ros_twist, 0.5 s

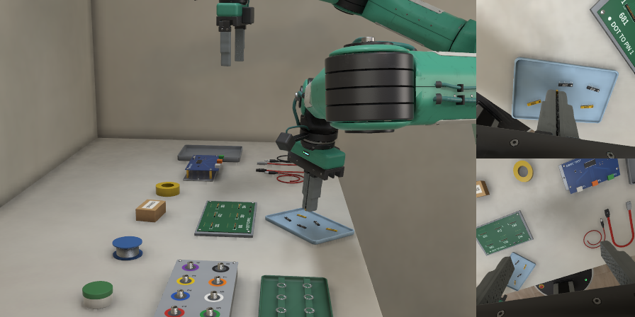R 673 -62 1111, 0 0 -100, 0 -100 0, 110. L 457 170 860, 8 -9 -99, 72 -68 12, 1. Camera 328 1262 1231, 23 -94 -25, -97 -24 1

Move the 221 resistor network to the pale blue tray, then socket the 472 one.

right_twist: {linear: {x: 0.000, y: 0.000, z: 0.000}, angular: {x: 0.00, y: 0.00, z: 0.00}}
right_gripper: {position: 0.110}
left_twist: {linear: {x: -0.023, y: 0.038, z: -0.060}, angular: {x: 0.03, y: -0.02, z: 0.02}}
left_gripper: {position: 0.000}
